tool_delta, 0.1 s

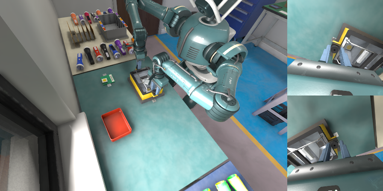R -1 593 686, 0 100 1, -23 -1 97, 29. L 97 593 482, 0 100 0, -58 0 82, 30. Base. Camera 690, 4 80 60, 100 -5 0

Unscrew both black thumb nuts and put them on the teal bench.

R501500500500501553500 L500500500500500553500 B500500500
